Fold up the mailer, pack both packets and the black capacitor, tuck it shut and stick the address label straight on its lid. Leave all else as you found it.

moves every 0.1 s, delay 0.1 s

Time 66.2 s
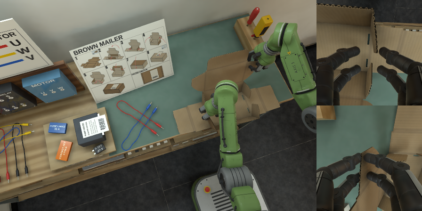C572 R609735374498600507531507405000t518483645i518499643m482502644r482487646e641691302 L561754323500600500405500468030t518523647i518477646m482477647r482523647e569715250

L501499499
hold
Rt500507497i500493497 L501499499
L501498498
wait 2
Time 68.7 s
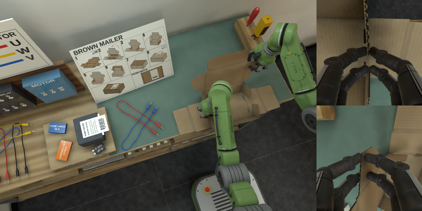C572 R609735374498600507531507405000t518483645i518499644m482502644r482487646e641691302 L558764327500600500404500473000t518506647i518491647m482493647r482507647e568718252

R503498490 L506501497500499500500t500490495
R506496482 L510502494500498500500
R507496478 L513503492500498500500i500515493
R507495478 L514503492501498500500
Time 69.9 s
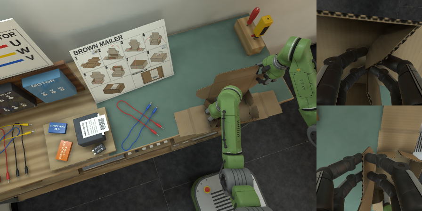C572 R614732358498600507530507405001t518483645i518501644m482503645r482486646e646696288 L568770325499600500405499470000t517506646i518491647m482493647r482507646e571721249

Rt500497500i500502500m500502500r500497500 L502513499
R503501503t500494501i500508501m500508500r500494500
R518504507504500501500t500488501i500524501m500520501r500489500
R533508511507500502500t500483501i500535500m500525501r500485500
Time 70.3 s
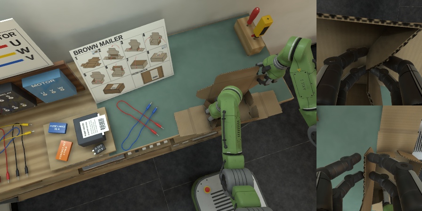C572 R615732358498600507530508405012t518478645i518507645m482509645r482482646e646696289 L568770325499600500405499470000t517507646i518491646m482493646r482508646e571721250

R540510510509502504500t500481501i500536499m500525501r500482500
R539510505510505505500t500485501i500520501m500519501r500485501
R533512494512513508500t500493500i500506501r500490500
R526514483513521511500t500499500
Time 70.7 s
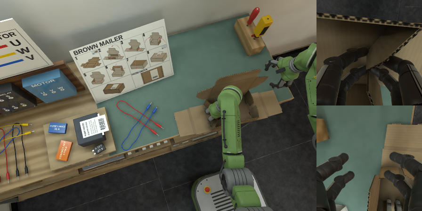C572 R631735361492597521524523406069t518457647i518542646m482537647r482462647e655704283 L568770325499600500405499470000t517507646i518492646m482493646r482508646e571721250

R520515473515527513500t500503500
R516516467516531515500
R515516465516533516500m500501500
R514517465516534517500
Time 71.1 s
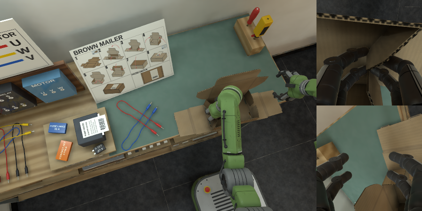C572 R638740352487589543487542410066t518458647i518541646m482540647r482459646e663720259 L568770325499600500405499470000t517507646i518492646m482493646r482508646e571721250

R515518465516534517500
R515520465516534518500t500501500i500499500m500499500r500501500
R516523467515534518500m500499500
R517526469514534518500m500500499
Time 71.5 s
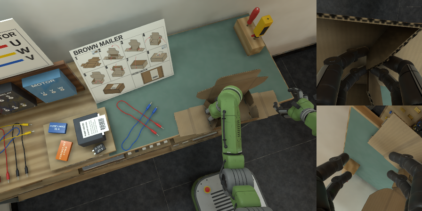C572 R644747337494574567437550440065t518459647i518540646m482540647r482459646e673725227 L568770325499600500405499470000t517507646i518492646m482493646r482508646e571721250

R517529471513534518500m500501500
R518531472513534519500m500501500
R518532474513532518500
R516533478512528516500
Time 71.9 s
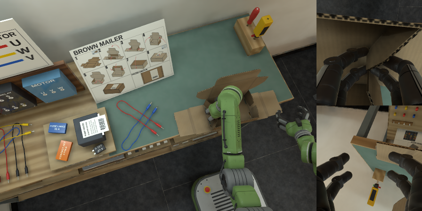C572 R653759323515559579406533493064t518460647i518540646m482540646r482460646e690721214 L568770325499600500405499470000t517507646i518492646m482493646r482508646e571721250

R512535487511520512500
R509538495510512507500
R507540500509505502500
R505538503508501500500
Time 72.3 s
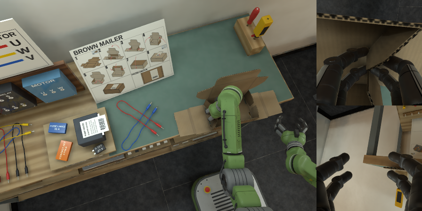C572 R659773317527549583404518521064t518460647i518540646m482540646r482460646e698721218 L568770325499600500405499470000t517507646i518492646m482493646r482508646e571721250

R503525503
hold
R500502502
hold
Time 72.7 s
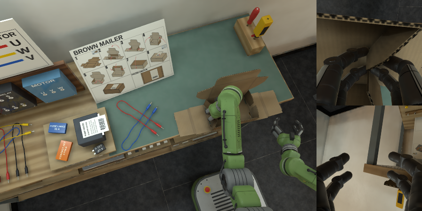C572 R660781318527544585404517522064t518460647i518540646m482540646r482460646e697723220 L568770325499600500405499470000t517507646i518492646m482493646r482508646e571721250

hold
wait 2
R500501502
R500501503
hold
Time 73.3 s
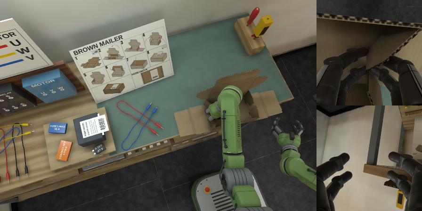C572 R660782318527545585404517522064t518460647i518540646m482540646r482460646e697723220 L568770325499600500405499470000t517507646i518492646m482493646r482508646e571721250

hold
hold
R491501513502503499500
R483500523503506498500
R484493522
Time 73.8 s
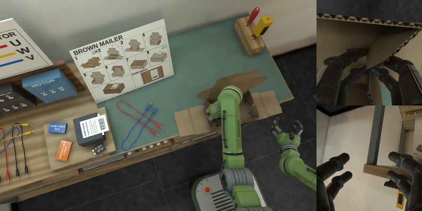C572 R659782320529544585404517523064t518460647i518540646m482540646r482460646e695724221 L568770325499600500405499470000t517507646i518492646m482493646r482508646e571721250

R491485514500501498500
R498477506499499498500
R500473504498497497500m500499500
R499472504497494494500t500504500i500494500m500494500r500506500
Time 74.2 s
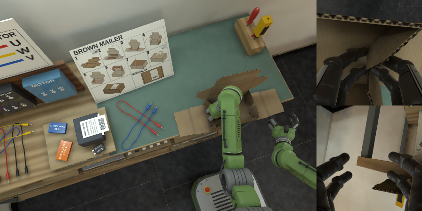C572 R654776326532542585406520527064t518460647i518540646m482540646r482460646e690727225 L568770325499600500405499470000t517507646i518492646m482493646r482508646e572721250

R497472505495491490500t500508499i500488499m500488499r500512499
R496472505494489486500t500512498i500483498m500484498r500517498
R494472506494488484500t500498500i500504500m500505500r500496500
R492473505494487483500m500512501
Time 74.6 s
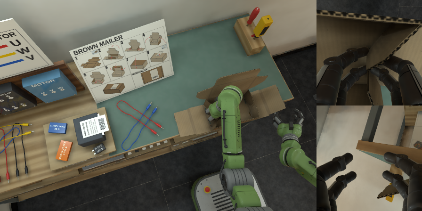C572 R654764327528543586407534513045t518468646i518529645m482529646r482471646e692725222 L568770325499600500405499470000t517507646i518492646m482493646r482508646e571721250

R489475505494486482500m500515501
R486477504494486480500m500511500
R484478503495486479500m500508500
R483478503496485479500
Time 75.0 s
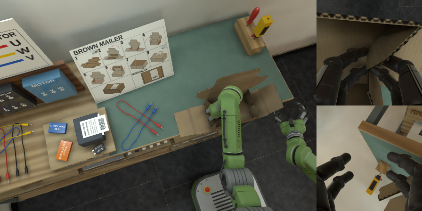C572 R649753328522544587418557492059t518462647i518538646m482540647r482462646e692724222 L568770325499600501405499470000t517507646i518492646m482493646r482508646e572721250

R484479504496486481500m500503500
R489487503497491488500m500501500
R495495502499497495500m500498500
Rm500497500
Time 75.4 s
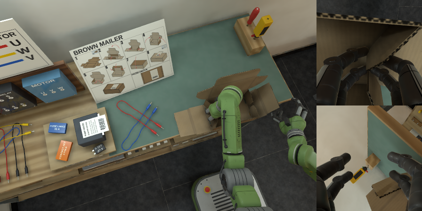C572 R644745328518543588437574476060t518462647i518538646m482544647r482462646e691724225 L568770325499600501405499470000t517507646i518492646m482493646r482508646e572721250

Rm500497500
R499503502499499500500t500496500i500503500m500499500r500497500
R491509503497494496500
R482516505494489492500
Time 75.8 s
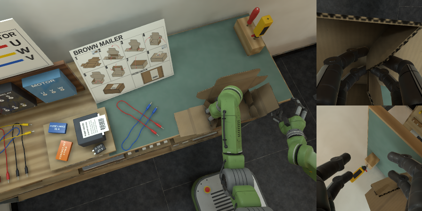C572 R643745328517543588440576475062t518461647i518539646m482542647r482461646e691724225 L568770325499600501405499470000t517507646i518492646m482493646r482508646e571721250

R477519506493486489500
R475519506492485488500
R476515505492483487500m500502500
R476509506493480485500
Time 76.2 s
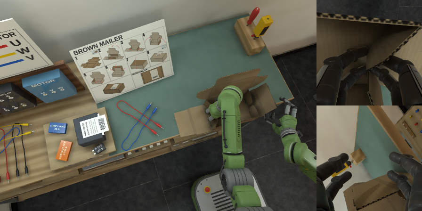C572 R634752330508550586457580458066t518458647i518541646m482540647r482459646e688725227 L568770325499600501405499470000t517507646i518492646m482493646r482508646e572721250

R476502505494477482500m500503500
R477497504495476479500t500503500i500497500m500498500r500503500
R480496502497477478500t500505500i500495500m500495500r500505500
R483497501499479478500t500505500
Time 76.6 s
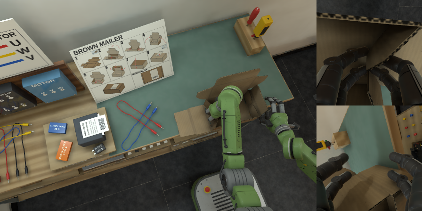C572 R624753331496556583494582444066t518459647i518540646m482541647r482459646e684725229 L568770325499600501405499470000t517507646i518492646m482493646r482508646e571721250

R485498499503478475500t500505500i500496501m500495500r500504501
R486498497506477472500t500507499i500490499m500490498r500510499
R488500496506477471500t500518496i500475494m500475494r500526494
R489501497504477473500t500529491i500460485m500460485r500543484
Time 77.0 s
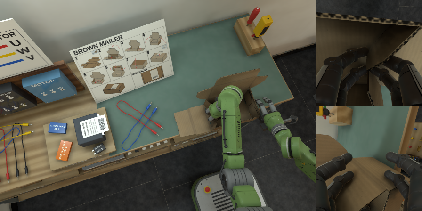C572 R618752331491556582541578452052t518466646i518534646m482533646r482464647e683725232 L568770325499600500405499470000t517507646i518492646m482493646r482508646e572721250

R490503499501477475500t500531488i500459480m500455479r500547478
R491503500497478478500t500491504i500514506m500502502r500492504
R490504501493479479500m500506502r500479508
R490507502489480479500i500524509m500507502r500473509
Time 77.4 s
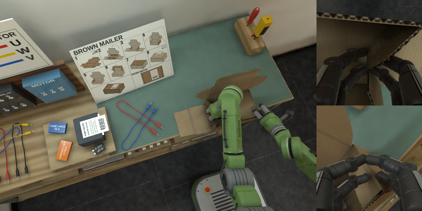C572 R615752330485558580578556473000t518489641i518503637m482522645r482493639e683724232 L568770325498600500405499470000t517507646i518492646m482493646r482508646e572721250

R491509504486482479500m500504501r500482504
R493510506484483479500
R494511507482483479500
R494512507481483480500t500498500i500502500r500500499
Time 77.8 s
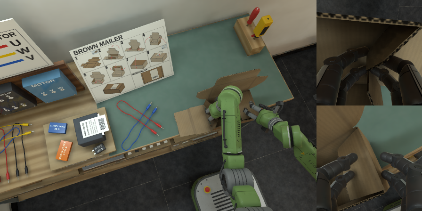C572 R612755330485573566594531488036t518474646i518526646m482529647r482465649e674723238 L568770325499600501405499470000t517507646i518492646m482493646r482508646e571721250

R495513506481484484500m500499499r500503499
R496515506482486487500r500506498
R496518507481486488500r500507499
R496518507480487490500t500502500i500498500m500497500r500499499
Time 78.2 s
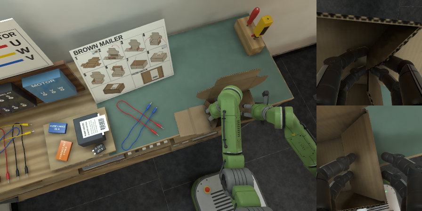C572 R610761331494592539600503508040t518472646i518528646m482529647r482463648e662720250 L568770325499600501405499470000t517507646i518492646m482493646r482508646e572721250

R499512506485490496500i500496500m500495500r500498499
R502505505491493501500t500499500i500496500m500499500r500498500
R504503503t500505499i500492498m500491498r500510499
R504502502498499500500t500519494i500476491m500475490r500529492
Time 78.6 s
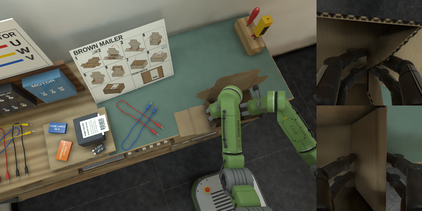C572 R609766333496598519597499523037t518472646i518526646m482527647r482464646e656717260 L568770325499600500405499470000t517507646i518492646m482493646r482508646e572721250

R504502502t500531487i500463481m500461480r500543482
R502501502t500528487i500462479m500462479r500537483
R501500501t500519491r500525489
R499500501t500510495i500472484m500472484r500516493
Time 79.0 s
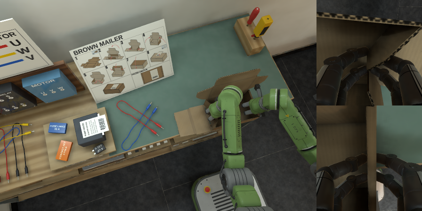C572 R612767334497599517597499524003t518493640i518512642m482512642r482493638e656717260 L568770325499600500405499470000t517507646i518492646m482494646r482508646e572721250

R499500501t500511494i500473485m500474485r500517492
R500500501i500474485r500518491
R501500501
R501501501r500519490
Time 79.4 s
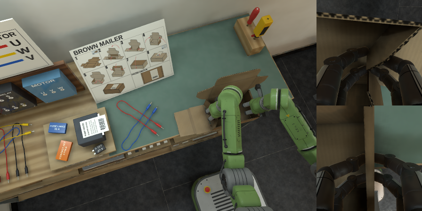C572 R612768334496599517597499524003t518491640i518511642m482511642r482491639e657717260 L568770325499600500405499470000t517507646i518492646m482493646r482508646e572721250

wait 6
R501501500
hold
hold
Rt500510495i500481490m500481490r500515492
Rt500503498i500493497m500493497r500506498
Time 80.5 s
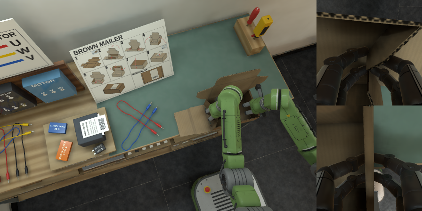C572 R612768334496598517597500524003t518491640i518510642m482510642r482491640e657717260 L568770325499600500405499470000t517507646i518492646m482493646r482508646e572721250

Rt500499500i500501500m500501500r500500501
Rt500499500i500501500m500501500r500499500
R500498501t500499500i500501500m500501500
R500482500
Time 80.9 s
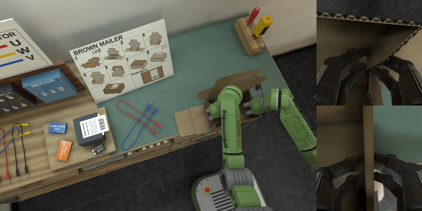C572 R612767333496598517597500524007t518489641i518512642m482512642r482489640e657717260 L568770325499600500405499470000t517507646i518492646m482493646r482508646e572721250

R500465500500501500500
R500456502
R500459503498504500500i500499499m500499499
R501472505496518501500
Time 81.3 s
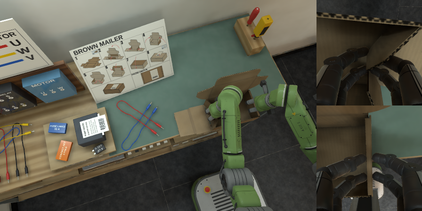C572 R613754333496598517597500523008t518488641i518513642m482513643r482489640e656714261 L568770325499600500405499470000t517507646i518492646m482493646r482508646e572721250

R502486505495533502500t500497502i500504501m500504501r500497502
R502495505496537502500t500493504i500507503m500507503r500493504
R502498505497535502500t500492504i500508504m500508504r500491505
R502500504496533502500t500493503i500506503m500506503r500492504
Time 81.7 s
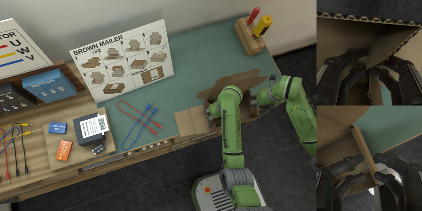C572 R613748334500599513598503480017t518483644i518517644m482517644r482484643e653710265 L568770325499600500405499470000t517507646i518492646m482493646r482508646e572721250

R503501504496533502500i500504502m500504502
R503500505496540502500t500497501i500503501m500503501
R504500505495549503500r500498501
R504499505495554503500e498493510 Le500505496
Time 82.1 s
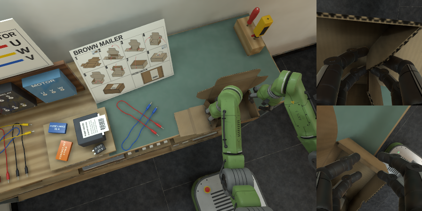C572 R614748336502600506573503432028t518478646i518522646m482522646r482478646e652710269 L568770325499600500405499470000t517507646i518492646m482493646r482508646e572721250

R504501505495551503500e500491509
R503504504497532502500e501495505
R501508502499513501500e501500501
R501510501e501503499
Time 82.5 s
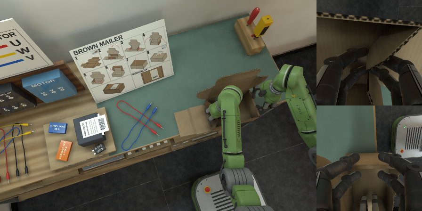C572 R616748337500600500524500403029t518477646i518523646m482523647r482477646e651708273 L568770325499600500405499470000t517507646i518492646m482493646r482508646e572721250

R500510501e501503499
R500510501e500504499
R500509501
R501511501
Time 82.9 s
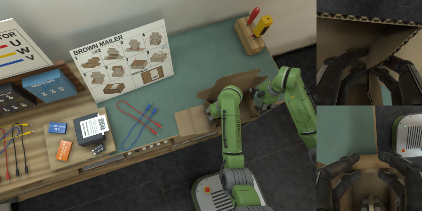C572 R616751337499600501523501403029t518477646i518523646m482523646r482478646e652709272 L568770325499600500405499470000t517507646i518492646m482493646r482508646e572721250

R501513501
R501516501
R501518500
R502518500499500498500m500499502
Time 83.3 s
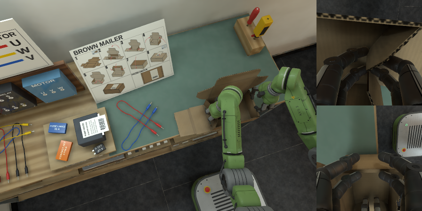C572 R615752337498600501523502403029t518477646i518523646m482524645r482478645e652710272 L568770325499600501405499470000t517507646i518492646m482493646r482508646e572721250

R501516500t500502501i500497500m500500503r500500502
R501505500t500504500i500495500m500499502r500502501
R498494499t500504500i500496500r500502502
R485489497m500498501r500503501
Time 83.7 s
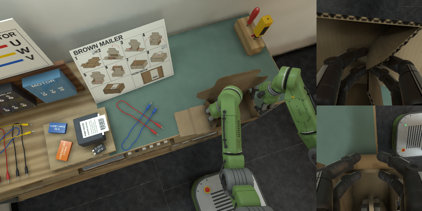C572 R616752337499600500523501403025t518479647i518520647m482523645r482478646e652710272 L568770325499600501405499470000t517507646i518492646m482493646r482508646e572721250

R471488494m500496500r500503500
R458496490m500496500
R453507489t500502499i500497499m500498499r500503499 Lt501491497i500511495m500511495r500488495
R463525493t500506498i500491497m500493498r500509497 Lt500497499i500504499m500504499r500496499
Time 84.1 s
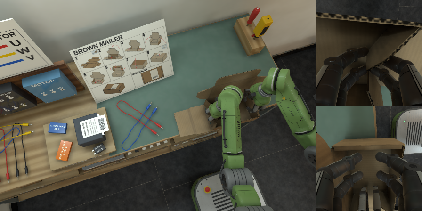C572 R603749333500600500523500403020t518482646i518518646m482520646r482481646e647707274 L568770325499600500405499470000t517507646i518492646m482493646r482508646e572721250

R479542497t500501500i500499500m500499500r500501500 Lt500501500i500499500m500499500r500501500
R492547499t500504499i500494498m500493498r500506498 Lt500502500i500499500
R498544500t500497502i500505502m500502502r500496502 Lt500503500i500498500m500498500r500502500
R500535500t500497501 Lt500503501i500497501m500497501r500503501
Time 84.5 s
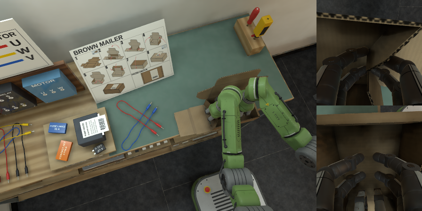C572 R594765332501600500523499403011t518486645i518513645m482515645r482487645e642713274 L568770325499600501405500470001t517508645i518491645m482493646r482509646e572721250

R501525501 L499511498t501507501i500493501m500491501r500506501
R501514501m500501500 L495508497499502500500t501515502i500485502m500483502r500513502
Rr500497501 L490505496499503500500t502520502i500479501m500478501r500519501
Rt500498501m500501501 L486502497499504499500t502520502i500479501m500479501r500520501
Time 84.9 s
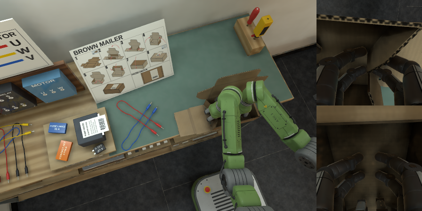C572 R594770332499600501523501403017t518484646i518517646m482518646r482484646e643716274 L568770325499600500404499471014t518516645i518485645m482486645r482515645e571721250

Rr500496501 L486498498500504499500t501514501i500483501m500483501r500516501
Rt501497501 L488490499500503500500t501509501i500489501m500489501r500507501
Ri500502502m500500502r500495502 L491480500500502500500t500498500i500500501m500500501r500498500
Rt501496502r500494502 L494471500i500505500m500504500
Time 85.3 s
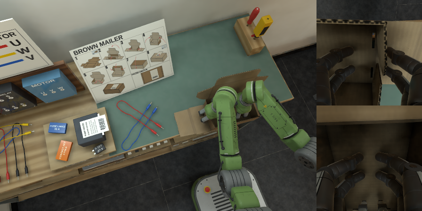C572 R594770332500600500523501403018t518484646i518518646m482518646r482484646e643716274 L563767323500600500403500476051t519533647i518466646m482466646r482532647e570721249

L495467500t499495500i500510500m500505500r500495500
Rt500496502r500494502 L494467498501499501500t499495500i500505500m500505500r500495500
Rt500495502i500502502m500501502r500494502e502505497 L492469495503498502500t500504500i500497500m500498500r500504500e499487493
L485480485511495505500t500511500i500489500m500491500r500511500e501503471
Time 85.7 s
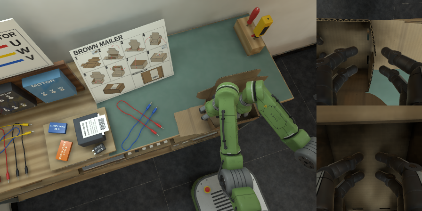C572 R594770332500600500523501403018t519484646i518517646m482518646r482483646e643716274 L561754322499600502403500476037t518526647i518473647m482472647r482526646e569717250

Rr500494502e502502497 L476491475519492508500t500513500i500487500m500488500r500514500
Rt500494502i500502502r500494502 L470500465525490511500
Rm500501502r500494502 L468501462528488512500
Rt500494502i500503502r500494502 L468505460529487513500
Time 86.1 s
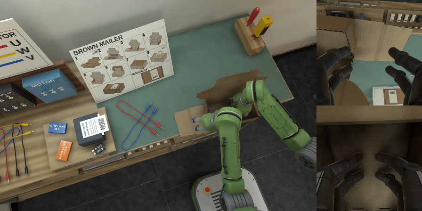C572 R594770332500600500523500403018t519483646i518517646m482518646r482483646e643715274 L552749314488596525406497466062t518539647i518461647m482462647r482538647e570723230

Rt500494502r500494502 L469509460528486514500
Ri500504503 L475516460523486516500
Rt500494502m500502502 L481524459517487518500
L487532461512487519500
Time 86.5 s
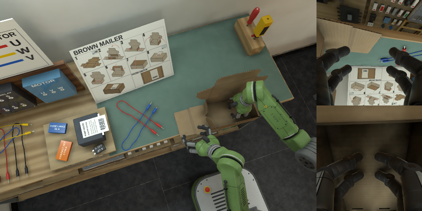C572 R594770332500600501523501403018t519483647i518516646m482517646r482482647e643715274 L538753295460574554416494445064t518540647i518460647m482460647r482540646e577727193

R502514500i500505502m500503502 L490538464508488518500
Ri500506502 L491542474507492516500
Rt500494501m500504502 L491545485507496513500
Ri500507502 L492545495507499510500
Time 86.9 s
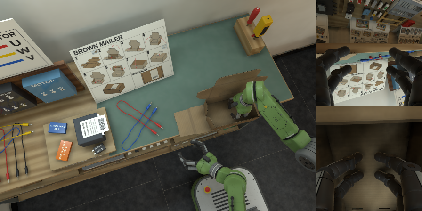C572 R594770332500600501523501403018t519482647i518516646m482517646r482482647e643715273 L533768281436554555428483433064t518540647i518460647m482460647r482540646e573721172

Rm500504502 L494542500507500507500
Ri500507503 L497527502
Rm500504503 L499511502501501501500
Rt499497502i500507503
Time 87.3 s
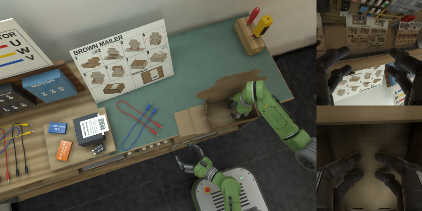C572 R594770332499600501523501403021t519480647i518517646m482517646r482482647e643715273 L531781281432544559429482431064t518540647i518460647m482460647r482540646e571723174

Rt499498501m500504502
Ri500508503
Rt500499501m500504502
Rr500496502 L499501503
Rt500500501r500497501 L498502504
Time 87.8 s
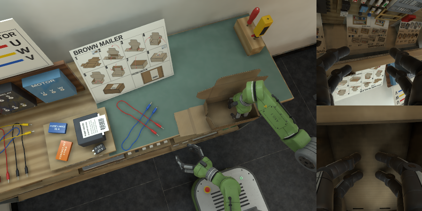C572 R594770332500600501523501403021t518480647i518518647m482518647r482481647e643715274 L531781281432544559429482432064t518540647i518460647m482460647r482540646e571723174

Ri500507502
Rt500499500i500507502
Rt500500499
hold
